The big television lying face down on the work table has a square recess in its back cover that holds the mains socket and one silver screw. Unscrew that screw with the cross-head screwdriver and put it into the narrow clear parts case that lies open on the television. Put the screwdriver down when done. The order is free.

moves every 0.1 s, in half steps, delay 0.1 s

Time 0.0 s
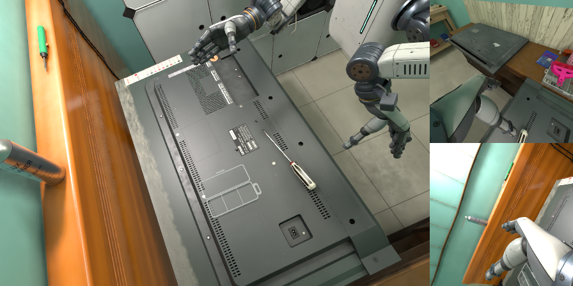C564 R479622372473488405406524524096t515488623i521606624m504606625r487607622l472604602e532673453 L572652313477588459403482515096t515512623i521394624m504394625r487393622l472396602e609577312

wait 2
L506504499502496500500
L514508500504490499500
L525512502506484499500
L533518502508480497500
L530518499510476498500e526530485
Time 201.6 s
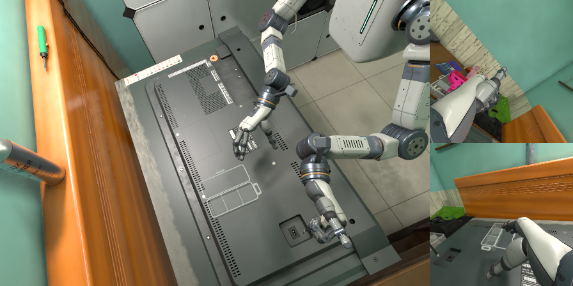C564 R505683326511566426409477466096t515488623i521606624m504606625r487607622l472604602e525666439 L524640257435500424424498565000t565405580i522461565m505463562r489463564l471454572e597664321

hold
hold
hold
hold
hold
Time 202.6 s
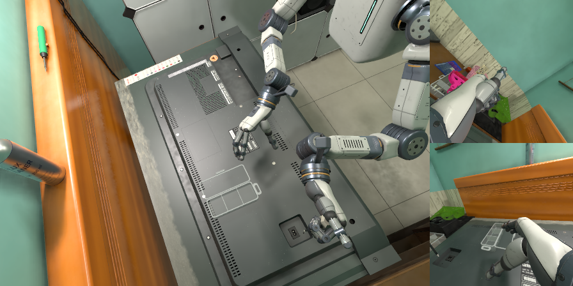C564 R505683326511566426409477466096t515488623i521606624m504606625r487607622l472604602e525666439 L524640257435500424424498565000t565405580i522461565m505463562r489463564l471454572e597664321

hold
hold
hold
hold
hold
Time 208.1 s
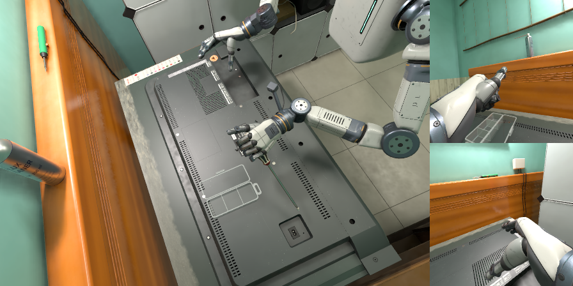C564 R474675411455566439411477540096t515488623i521606624m504606625r487607622l472604602e535657496 L487675330418554483532568566000t565405580i522461565m505463562r489463564l471454572e596666323

L519566553487524474500
L521564551485524474500
L526564546485524474500
L532568543485524474500
L535568541485524474500
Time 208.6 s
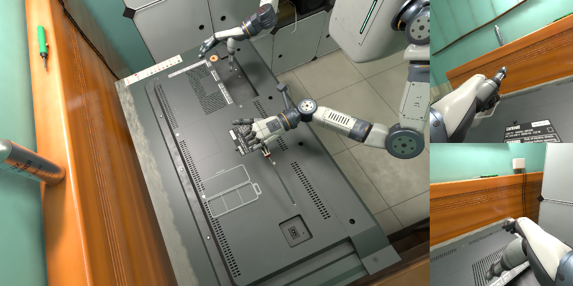C564 R474675411455566439411477540096t515488623i521606624m504606625r487607622l472604602e535657496 L494694344430571492561564546000t565405580i522461565m505463562r489463564l471454572e600665322

L537564536485522474500
L529550529488518480500
L522536523491514485500
L512520510
L505506503499502496500
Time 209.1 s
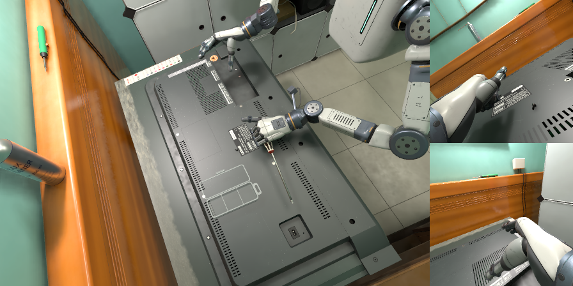C564 R474675411455566439411477540096t515488623i521606624m504606625r487607622l472604602e535657496 L501706351441581495576557530000t565405580i522461565m505463562r489463564l471454572e601664321

L500500500
hold
L500498500498500500500
L500498500
L498504500
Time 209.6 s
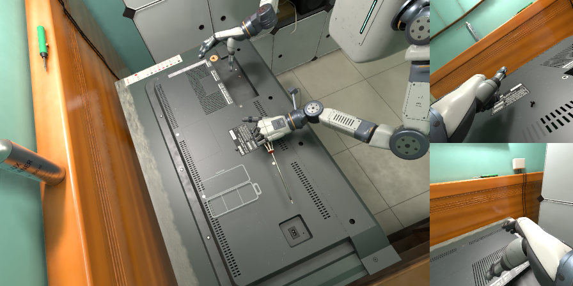C564 R474675411455566439411477540096t515488623i521606624m504606625r487607622l472604602e535657496 L501706351442581494577557530000t565405580i522461565m505463562r489463564l471454572e602664321

L496512501
L494520501
L494526499
L494524499
L494522501
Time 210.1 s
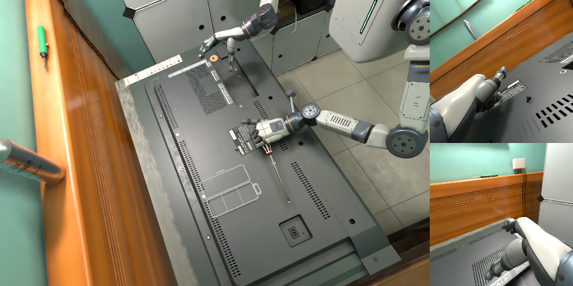C564 R474675411455566439411477540096t515488623i521606624m504606625r487607622l472604602e535657496 L500711351442581494577557530000t565405580i522461565m505463562r489463564l471454572e600666323

L496518501
L496514499
L498508498
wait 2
L500502500i500497495
L500500500i500498497m500498497
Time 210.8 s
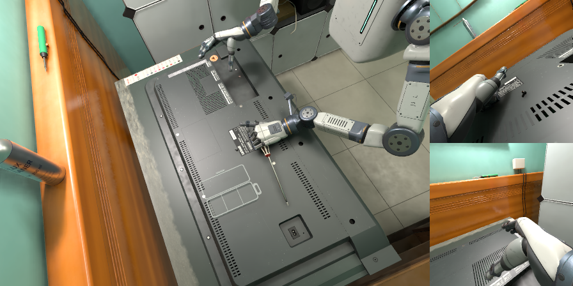C564 R474675411455566439411477540096t515488623i521606624m504606625r487607622l472604602e535657496 L499714351442581494577557530000t565405580i522462565m505463562r489463563l471454572e599668324

Li500497500m500496501r500497500l500501497
Li500492506m500491509r499493506
L500498498i500489508m500487514r499491508l500500495
Li500488508m500485515r499489509l500500496
Li500490505m500487512r500491507l500501495
L498498500i500491505m500489509r500490507l499498495
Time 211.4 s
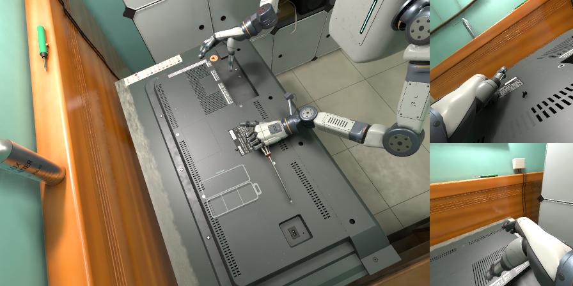C564 R474675411455566439411477540096t515488623i521606624m504606625r487607622l472604602e535657496 L499714351442581494577557530000t565405580i522452576m505452576r488456573l471454571e600667324

Li501493504m500496504
Li500493505m500499504r500498505l499497498
Li500500503r500501502l500496498
Li500502503m500499504r500500503l500497499
L500498500l499496500
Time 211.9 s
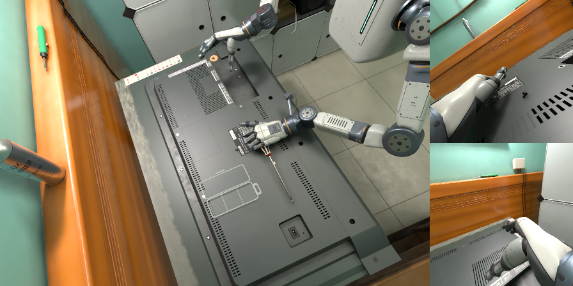C564 R474675411455566439411477540096t515488623i521606624m504606625r487607622l472604602e535657496 L498714351442581494577557530000t565404579i523442583m505444586r488447582l471451571e599667324

Li500500503m500497505r500498505l499497501
Li500499503l499497501
Li500497505m500497505r500497505l500497501
L500498500i500497505m500498503l500498501
Li499495506m500497504r500497504l501498502
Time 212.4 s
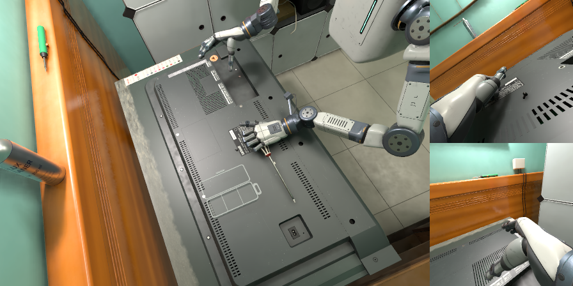C564 R474675411455566439411477540096t515488623i521606624m504606625r487607622l472604602e535657496 L498714351442581494577557530000t565404579i523441589m505440593r488444588l470447575e599667324

Li499495505l501498504
L502498500i499494505m500496504r500497504l500497504
Li500498502m500497503r500497503l500498504
Li500498501m500495505r500496504l499498505
Li501500500m500497503l500500503
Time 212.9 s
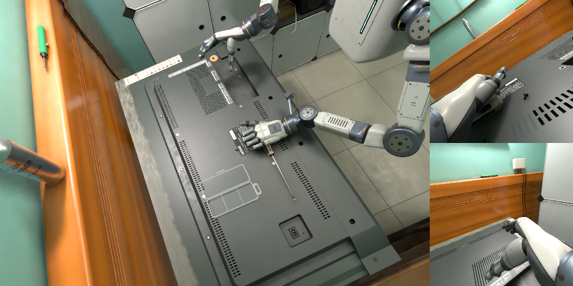C564 R474675411455566439411477540096t515488623i521606624m504606625r487607622l472604602e535657496 L499713351442581494577557530000t565404579i522435596m505435599r488440594l471443581e600667324

L500500500
hold
hold
L496492499i500498502m500498502r500498502l499499501
L491482497i500494504m500493505r499493505l499495504
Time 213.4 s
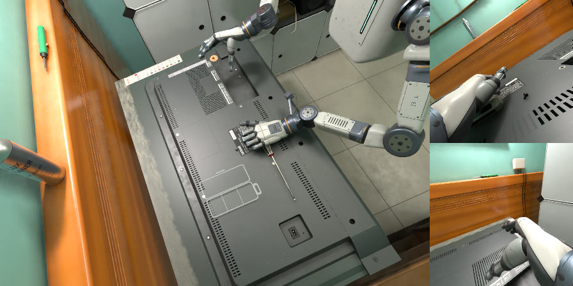C564 R474675411455566439411477540096t515488623i521606624m504606625r487607622l472604602e535657496 L499713351442581494577557530000t565404579i523434596m505433601r488438596l470443583e599667324

L487470496
L485458493i500491505m500490506r499490505l499492505
L486442490r500493504l499495503
L490428490i500492504m500491504r500492504l499494503
L494432491
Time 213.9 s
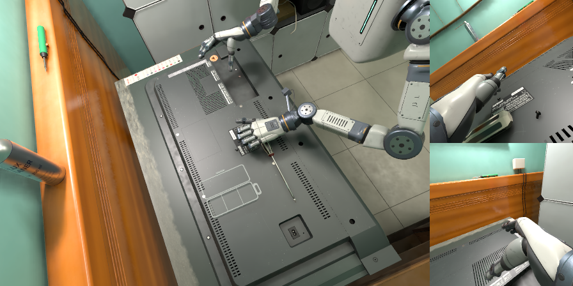C564 R474675411455566439411477540096t515488623i521606624m504606625r487607622l472604602e535657496 L495701349442581494577557530000t565404579i523424603m505421610r487426604l469435590e597662319

L497446492
L497470496
hold
L500500500
hold
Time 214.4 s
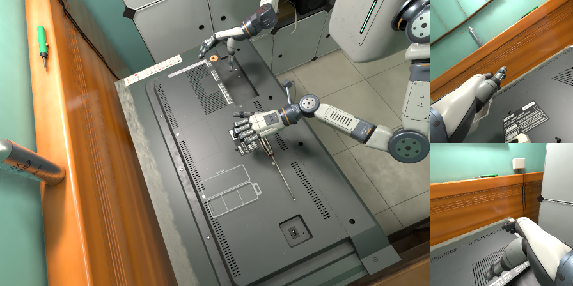C564 R474675411455566439411477540096t515488623i521606624m504606625r487607622l472604602e535657496 L495692348442581494577557529000t565404579i523420605m505416611r487422605l468432591e597659316

hold
L498496500500500502500
L494488501503502508500
L488476500506504513500
L482464499507506519500
L478452502508510523500
L480444503509514527500
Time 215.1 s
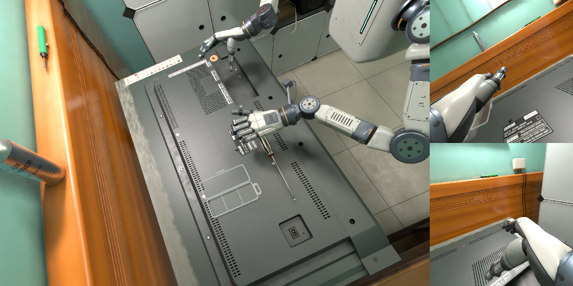C564 R474675411455566439411477540096t515488623i521606624m504606625r487607622l472604602e535657496 L492686348434576499572563529000t565404579i523420605m505416611r487422605l468432591e597659316

L480436503509518531500e516500499
L487434506509522529500e519504503
L493436507506526525500
L501442508502530522500
L509454507499534516500
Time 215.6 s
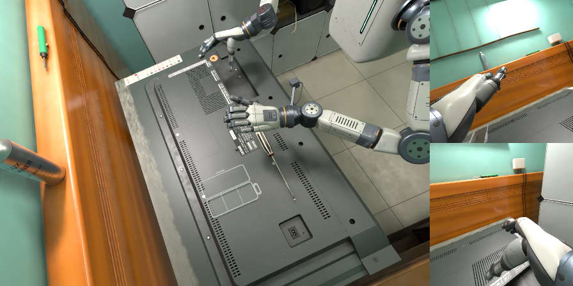C564 R474675411455566439411477540096t515488623i521606624m504606625r487607622l472604602e535657496 L487667350418554520557579521000t564404579i523420605m505416611r487422605l468432591e602658315

L515472504495534507500
L522492496489530496500
L526510487487526486500e522496498
L532526472483522474500e524496498
L535542457482514465500e522496500
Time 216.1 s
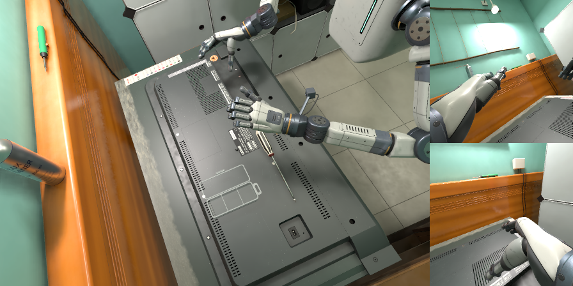C564 R474675411455566439411477540096t515488623i521606624m504606625r487607622l472604602e535657496 L493663350427558538561579497000t564404579i523420605m505416611r487422605l468432591e609658315

L540554438482504456500e522494498
L543560421482492452500e522492498
L549560406481482448500e522492496
L554552401483476450500e518492497
L561544394485468450500e518492497
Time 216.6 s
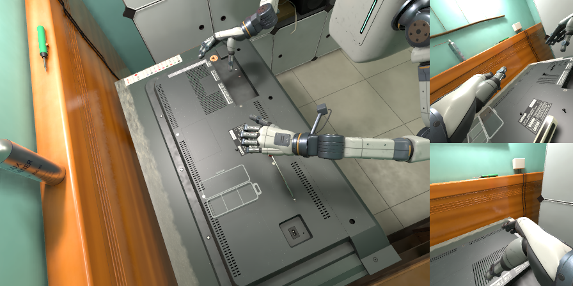C564 R474675411455566439411477540096t515488623i521606624m504606625r487607622l472604602e535657496 L506679329458588523589545490000t564404579i523420605m505416611r487422605l468432591e615656315

L563534394486462454500e516492497
L562526402487460460500e514492500
L560518413490462467500e512492500
L556510425491464473500e510494498
L548504439492470477500e508496497
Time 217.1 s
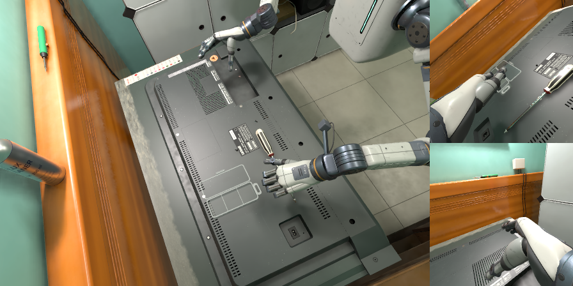C564 R474675411455566439411477540096t515488623i521606624m504606625r487607622l472604602e535657496 L524688302489599505597510521000t564404579i523420605m505416611r487422605l468432591e619654314

L537500455493478483500e504496497
L525500469494484489500
L512500486497492494500
hold
L500500500500500500500
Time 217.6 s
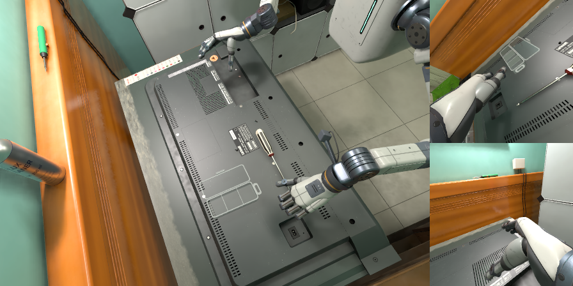C564 R474675411455566439411477540096t515488623i521606624m504606625r487607622l472604602e535657496 L532688292500600500593500537000t564404579i523420605m505416611r487422605l468432591e620653314

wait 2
Lt501501501i500500501
Lt510516511i499496509m500508498r500502500
Lt509547530i496487518m500522490r500514494l501506498
Lt485575541i494479516m500533477r502530481l504518491
Lt443589531i494485508m501530472r503531470l508526478
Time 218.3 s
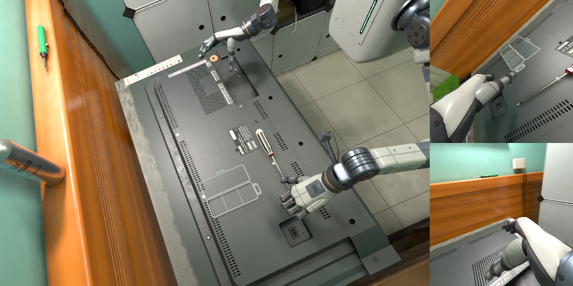C564 R474675411455566439411477540096t515488623i521606624m504606625r487607622l472604602e535657496 L532688293500600500593500536000t575434601i520408620m505432604r487432602l469436589e620653314

Lt449561515i496494502m501516479r503521470l508522475
Lt464532500i498496500l507510480
Lt487512497m501502493r500503492
Lt493505498r500501496l502500496
Lt497499500i500501500
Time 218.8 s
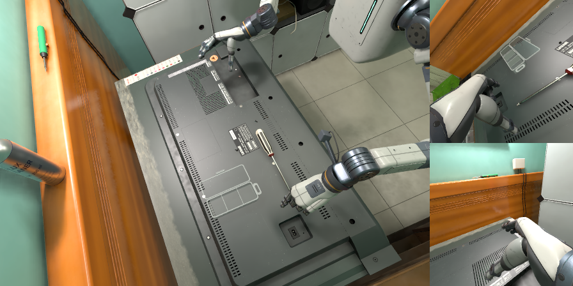C564 R474675411455566439411477540096t515488623i521606624m504606625r487607622l472604602e535657496 L532688293500600500593500536070t517511624i515396624m506456577r490460568l478461561e620653314

Ll501500499
L498502500t500496501i500502500m500500499
L498504500t500491503i500506502m500500498r500500499l500500499
L500506500t500495501i500501500m500500499r501500500l501500500
L500508502t500490502i500506501m500500499r500500499l500500499
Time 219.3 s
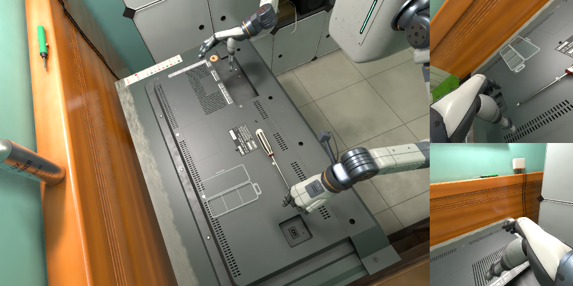C564 R474675411455566439411477540096t515488623i521606624m504606625r487607622l472604602e535657496 L532689293500600500593500536060t515505625i515404627m507456574r490460566l479461559e620653314

L498510502t500502499i500496499m500500501r500500501l500500501
L498512502t500501499i500500499
L498512500t500497498
L498512500t500499499i500502499
L498512502t500497499i500503499
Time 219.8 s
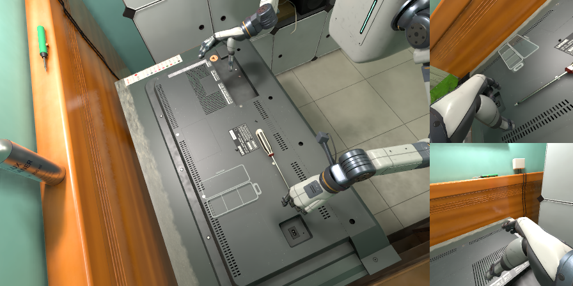C564 R474675411455566439411477540096t515488623i521606624m504606625r487607622l472604602e535657496 L531692293500600500593500536054t515500624i515405626m507456574r490460567l479461560e619655315

L498514502t500496499i500504500
L498516502t500495497i500505497
L498516502t500494493i500506494
L498516502t500496493i500505492
L498516500t500497494i500504492
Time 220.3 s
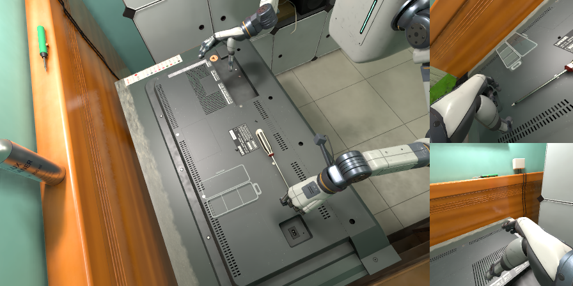C564 R474675411455566439411477540096t515488623i521606624m504606625r487607622l472604602e535657496 L531696294500600500593500537042t516492618i516415619m507456574r490460567l479461560e619656316

L498516500t500494491i500504493
L498514502t500494492i500504493
L498516502t499494498i500505499m500500499r500500499l500500499
L498516502500502500500t500499498i500501497m499500500
L498514500t501497496i501504496
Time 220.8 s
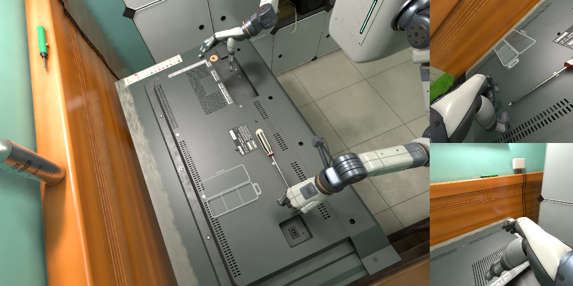C564 R474675411455566439411477540096t515488623i521606624m504606625r487607622l472604602e535657496 L530700294500600500593500536031t515485611i516421612m507456574r490460566l478461560e619658317

L498514502t501498496
L498512502t500496498i500503498
L498512500t500495500i500505500
L498512500t501495500
L498510502i501505500
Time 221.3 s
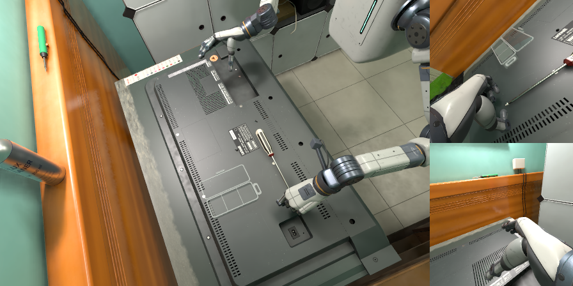C564 R474675411455566439411477540096t515488623i521606624m504606625r487607622l472604602e535657496 L530704294500600500593500536023t516480607i516427608m506456574r490460566l478461559e618659318

L498508502t501492500i500505500
L500506500i501505500
L500504500t500497500i500505500
L500504500i500504500
Lt500500499i500502500
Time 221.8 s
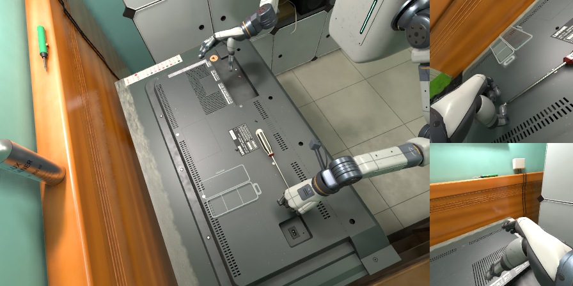C564 R474675411455566439411477540096t515488623i521606624m504606625r487607622l472604602e535657496 L530706294500600500593500536012t517472607i517434608m506456574r490460566l478461559e618660319

hold
L498500500t501497499i501505498m501500498r500500499l501500499
Lt500499501i500501500m501500500r500500501l501500500
Lt500499500i500502499r500500501
L502502500i500498501l500500501
L502510498
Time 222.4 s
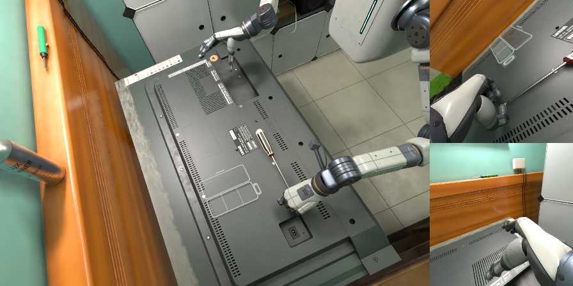C564 R474675411455566439411477540096t515488623i521606624m504606625r487607622l472604602e535657496 L529706294500600500593500536009t517470606i518437607m507457574r490460566l479461559e618660319

L502516498
L502520498
L502518500t500500501
L500514500
L500510500
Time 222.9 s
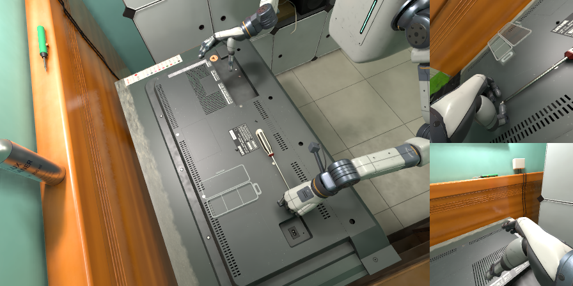C564 R474675411455566439411477540096t515488623i521606624m504606625r487607622l472604602e535657496 L530710294500600500593500536010t517470606i518435608m507456574r490460566l479461560e618661320

L500506500
L500506500
L500506500500500500500
Li499499501
L502504502
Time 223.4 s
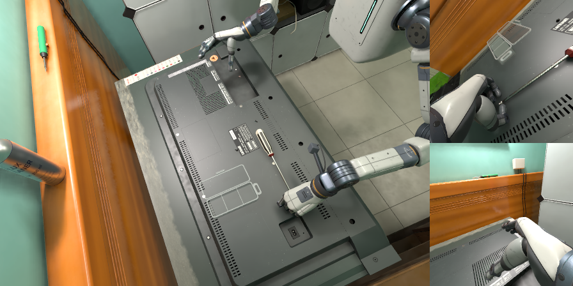C564 R474675411455566439411477540096t515488623i521606624m504606625r487607622l472604602e535657496 L529711294499600500593501536009t517470607i518436607m507456574r490460566l479461560e618662320

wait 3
L502502500t500495500i500504501
hold
Li500505500
Li501505500
Lt500499500i500505500
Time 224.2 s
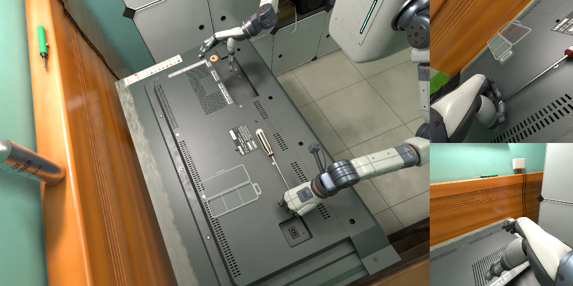C564 R474675411455566439411477540096t515488623i521606624m504606625r487607622l472604602e535657496 L530711294499600500593501536002t517465607i518441608m507456574r490460566l479461560e618662320

Lt500498499i500505500
Li500505500
Lt500497500i500505500
Lt500501500i500501500
Lt501498498i501502498m500500498r500500498l500500498
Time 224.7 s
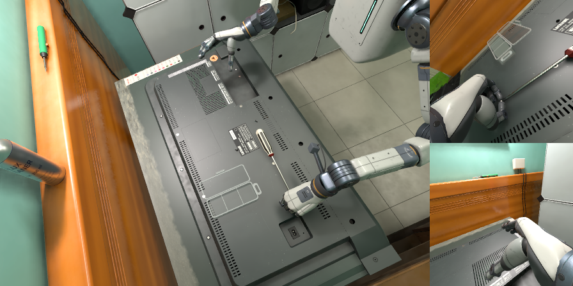C564 R474675411455566439411477540096t515488623i521606624m504606625r487607622l472604602e535657496 L529710294499600500593501536000t517464607i519446608m507456574r490460566l479461560e618662320

Lm500500497r500500497l501500497
Lt501496498i501503498m500500497r500500497
Li500503499m500500497r500500497l501499497
Lm500500497r500500497
Lm500500497r500500497l500500498
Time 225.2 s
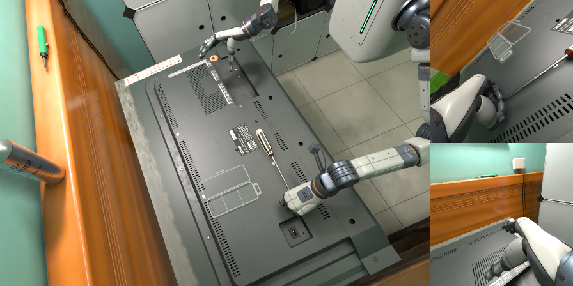C564 R474675411455566439411477540096t515488623i521606624m504606625r487607622l472604602e535657496 L530711294500600500593500536000t518463605i519446607m507456569r490460562l479460555e618662320

Lt500497499m500500497r500500497l500500498
L502502498
L501500496m500500497r500499498l500499498
L503498491
L504498489
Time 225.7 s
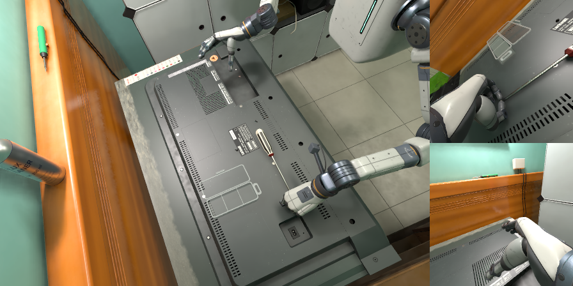C564 R474675411455566439411477540096t515488623i521606624m504606625r487607622l472604602e535657496 L530711293500600500593500536000t518463605i519446607m507456565r490459558l479459552e618661320

L504496487i501504498m500499499r499499499
L504494487
L504490487
L504486489
L503480491
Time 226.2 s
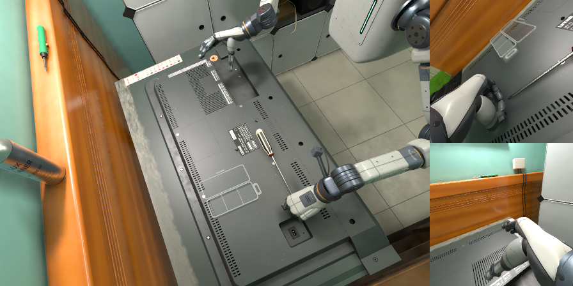C564 R474675411455566439411477540096t515488623i521606624m504606625r487607622l472604602e535657496 L531709290500600500593500536000t518463606i519446608m507455564r490459558l479459552e619659318

L499474494
L493468495
L489464498
L484462499
L482464501
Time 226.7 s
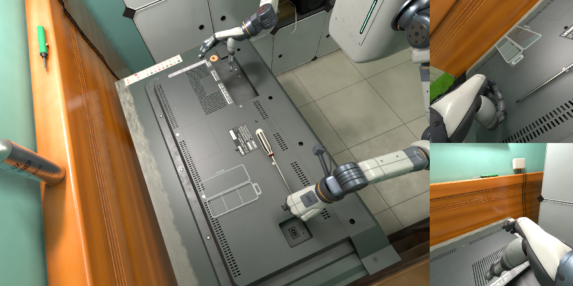C564 R474675411455566439411477540096t515488623i521606624m504606625r487607622l472604602e535657496 L529700289500600500593500536000t518463606i519446608m507455564r490459558l479459552e617657316

L490480502
L496494501
hold
L500500500
L498500500500498500500
L490498502500492500500
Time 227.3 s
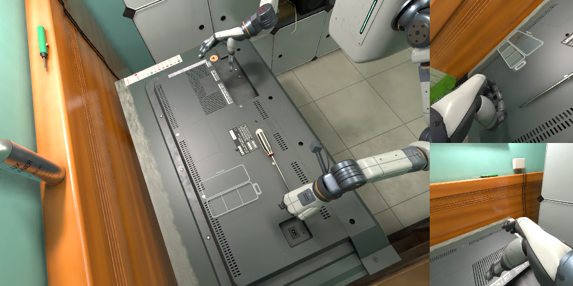C564 R474675411455566439411477540096t515488623i521606624m504606625r487607622l472604602e535657496 L528697289500600500593500536000t518463606i519446608m507455564r490459558l479459552e615656315

L477496506500484500500
L461494511500476500500
L452490514498468500500
L446488515498464500500
L445490513498466502500
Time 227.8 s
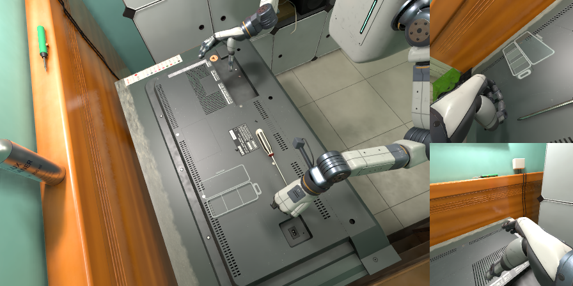C564 R474675411455566439411477540096t515488623i521606624m504606625r487607622l472604602e535657496 L519695292500600500584500555000t517463606i519446608m507455564r490459558l479459552e603662318

L447494513498466500500
L448496515498466500500
L448500515498466500500
L448506515498464500500
L448510515498464500500
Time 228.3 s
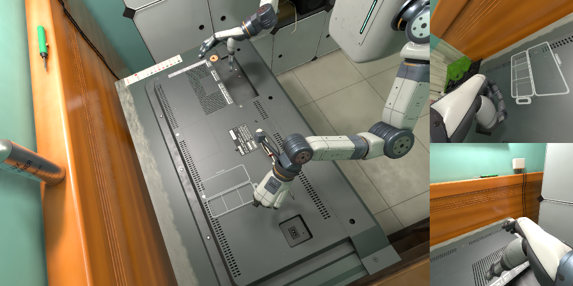C564 R474675411455566439412477540096t515488623i521606624m504606625r487607622l472604602e535657496 L505694295500600500564500577000t517463606i519446608m507455564r490459558l479459552e587664323

L450510515498466500500
L459508511498472502500
L473506509498482502500
R500500500 L485502505500490500500
L494500501
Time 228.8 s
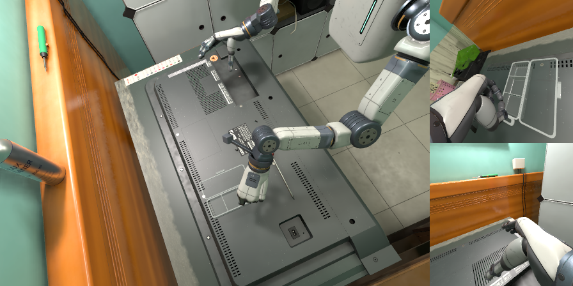C564 R474675411455566439411477540096t515488623i521606624m504606625r487607622l472604602e535657496 L493697299500600500539500592000t517463606i519446608m507455564r490459558l479459552e570663332

hold
hold
L502508502
L505518503
L503524504
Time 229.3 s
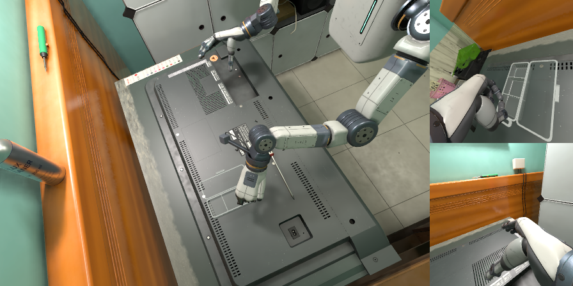C564 R473675411455566439411477540096t515488623i521606624m504606625r487607622l472604602e535657496 L493698299500600500539500592000t517463606i519446608m507455564r490459558l479459552e570663332

L502526502
L500524502
L500520500
L500514500
L500510500
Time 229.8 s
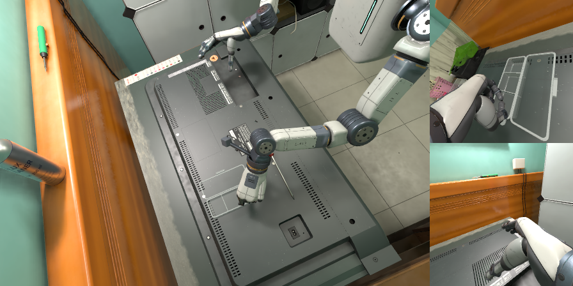C564 R474675411455566439411477540096t515488623i521606624m504606625r487607622l472604602e535657496 L493704299500600500539500592000t517463606i519446608m507455564r490459558l479459552e571664333

hold
Lt501498500r500499500
L502506500
hold
hold
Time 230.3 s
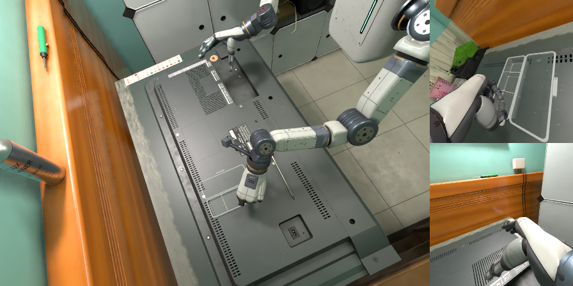C564 R474675411455566439411477540096t515488623i521606624m504606625r487607622l472604602e535657496 L493704299499600500539500592000t517464606i519446608m507455564r490458558l479459552e571664333

L502502500
L502500500i500503498
Lt500499500i500501500
L500500500t500501500i500499500
Lt500504500i500497500
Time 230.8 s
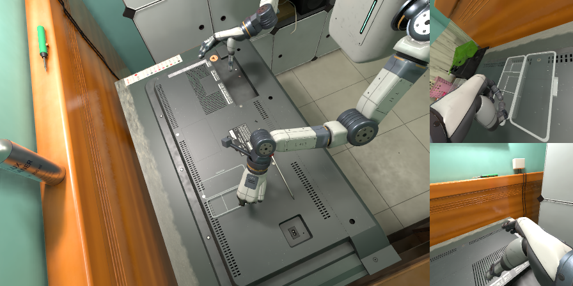C564 R474675411455566439411477540096t515488623i521606624m504606625r487607622l472604602e535657496 L494704299500600500539500592000t518464606i519446608m507455564r490458558l479459552e571664333

Lt500506500i500495499
Lt500507501i499493500m500501505r500502503l500500502
Li499493501m500501507r500503504l500501503
Lm499501507r500501506
Lt500502500i499497500m499500505l501502503
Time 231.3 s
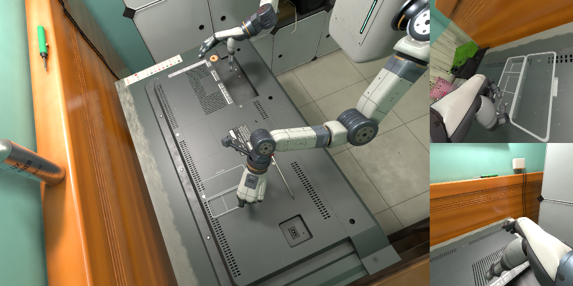C564 R474675411455566439411477540096t515488623i521606624m504606625r487607622l472604602e535657496 L493704299500600500539500592008t518470607i518438608m507456570r490460561l478460555e571664333

Lt500500499i500501500m500500504r500499504l501501505
Lt500497499i500504499m500500501r500500501l501500502
Lt501496499m500500497r500500497l500499498
Lt500496499r500500497l501500497
L500500500i500502499m500500497r500500497l501500498
